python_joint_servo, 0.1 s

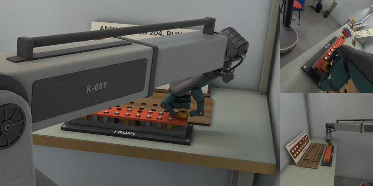R joints 5 82 273 30 -104 -126, 725 17 46, 2 0 -100, -53 85 -1, 17, tips 16 23 105, 17 73 105, 7 36 87, -9 32 78, -18 32 70. Torso joints 696. Base. Camera -280 -465 604, 78 48 -41, 53 -84 3
arm.servo_j([0.094, 1.437, 0.273, 0.519, -1.813, -2.193])
arm.gripper.move(0.017)
arm.move_thumb(0.016, 0.023, 0.105)
arm.move_index(0.017, 0.073, 0.105)
arm.move_middle(0.007, 0.036, 0.087)
arm.move_ring(-0.009, 0.032, 0.078)
arm.move_little(-0.018, 0.032, 0.070)
torso.move(0.696)
base.move(0.000, 0.000, 0.000)

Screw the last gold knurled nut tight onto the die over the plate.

arm.servo_j([0.061, 1.440, 0.294, 0.421, -1.936, -2.411])
arm.move_thumb(0.017, 0.022, 0.104)
arm.move_ring(-0.009, 0.031, 0.078)
